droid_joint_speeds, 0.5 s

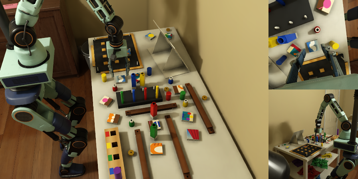R joints -12 31 -23 122 24 31 65, 432 -52 861, 0 1 -100, -100 5 0, 64. Torso joints 357. Base. Camera 383 -996 1730, 9 68 -73, 98 -17 -4

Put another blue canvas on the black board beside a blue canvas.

[0.02, 0.03, 0.02, 0.00, 0.02, -0.03, -0.02, 0.53, 0.000, 0.000, 0.000, 0.000]
